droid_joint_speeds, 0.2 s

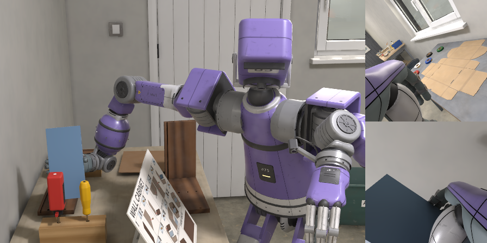R joints 74 99 -124 82 -97 -94 -60, 293 -571 206, 72 62 33, 67 -74 -5, 96, tips 14 -10 123, 21 107 123, 5 107 123, -13 107 122. L joints 116 77 -67 125 55 -81 62, 520 321 323, 25 6 -97, -93 -25 -26, 34, tips 15 -22 124, 21 -71 125, 4 -71 125, -13 -71 121. Torso joints 392. Base. Camera 1295 578 791, -78 -55 -29, -57 82 -1

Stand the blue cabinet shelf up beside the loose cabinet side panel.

[-0.11, 0.04, 0.13, -0.14, -0.41, 0.35, -0.30, 0.09, 0.000, 0.000, 0.000, 0.000, 0.000, 0.000, 0.000, 0.000, 0.000, 0.000, 0.000, 0.000, 0.00, 0.00, 0.00, 0.00, 0.00, 0.00, 0.00, 0.64, 0.000, 0.000, 0.000, 0.000, 0.000, 0.000, 0.000, 0.000, 0.000, 0.000, 0.000, 0.000, 0.000, 0.000, 0.000, 0.00]
